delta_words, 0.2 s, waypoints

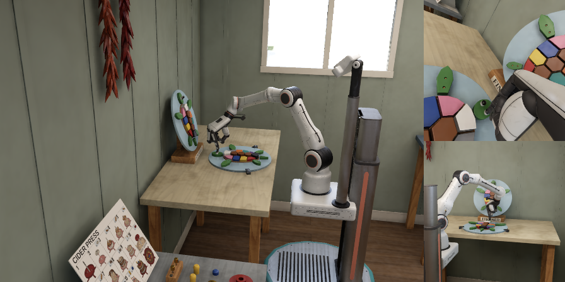R 36 970 2500, -3 100 -1, -91 -3 -41, 0, tips 30 62 114, 25 63 175, 9 62 106, -14 57 94, -32 55 84. Base. Camera 1032, 0 35 94, 100 -1 0

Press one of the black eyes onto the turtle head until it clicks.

R right 6 down 28 away 1 tipright 1t500501500i499507502m500500500r500500500l500500500 B500500500
